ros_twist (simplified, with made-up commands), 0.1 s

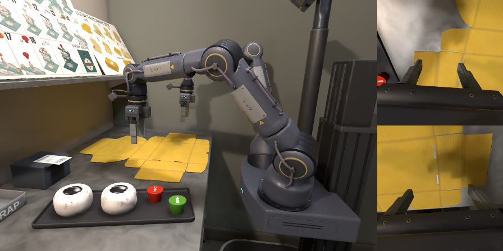R 448 -254 136, 5 0 -100, 0 -100 0, 110. L 568 84 123, 1 0 -100, 0 -100 0, 70. Base. Camera 290 839 365, 12 -96 -24, -99 -13 3

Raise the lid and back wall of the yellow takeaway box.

right_twist: {linear: {x: 0.249, y: 0.096, z: -0.062}, angular: {x: 0.01, y: -0.13, z: 0.00}}
right_gripper: {position: 0.110}
left_twist: {linear: {x: 0.133, y: 0.031, z: -0.068}, angular: {x: -0.01, y: -0.02, z: 0.00}}
left_gripper: {position: 0.030}
cmd_vel: {linear: {x: 0.000, y: 0.000}, angular: {z: 0.00}}
